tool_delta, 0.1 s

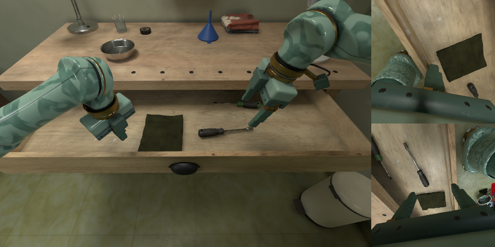R 176 315 314, -21 97 8, -1 8 -100, 81. L -185 384 277, -1 99 11, 63 -7 77, 0. Base. Head 0 50. Camera 1261, 0 77 64, 100 0 0

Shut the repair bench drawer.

R500500500 L480501498498501517501 B500500500
